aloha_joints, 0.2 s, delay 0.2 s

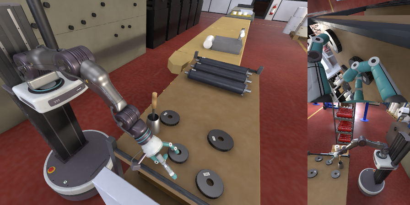R joints -1 68 67 -2 -141, 694 11 13, 73 1 -69, -55 61 -57, 82, tips 0 -63 123, -15 -9 80, -54 31 123. Torso joints 577. Camera 750 -231 508, -36 67 -65, 86 50 5
[-0.015, 1.192, 1.175, -0.042, -2.469, 0.68, 0.000, -0.063, 0.123, -0.015, -0.009, 0.080, -0.054, 0.031, 0.123, 0.577]

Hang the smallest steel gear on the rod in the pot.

[-0.022, 1.132, 1.150, 0.107, -2.418, 0.66, 0.000, -0.063, 0.123, -0.015, -0.009, 0.080, -0.051, 0.030, 0.124, 0.577]
